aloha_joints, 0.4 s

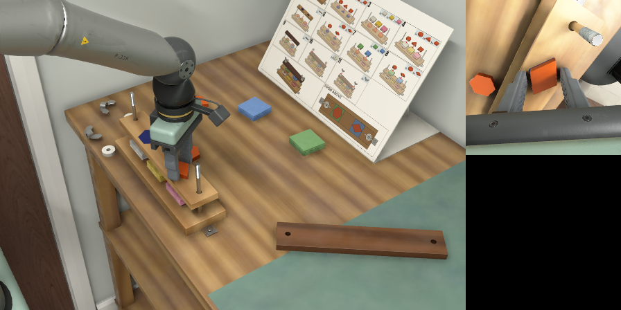R joints 31 15 36 114 -11 55 67, 470 9 907, 0 0 -100, -83 -56 0, 41. Torso joints 397. Camera 90 -766 1662, 41 64 -65, 84 -54 0
[0.534, 0.255, 0.634, 1.987, -0.183, 0.957, 1.162, 0.37, 0.397]

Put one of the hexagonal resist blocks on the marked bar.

[0.515, 0.269, 0.681, 1.897, -0.194, 1.042, 0.972, 0.37, 0.397]
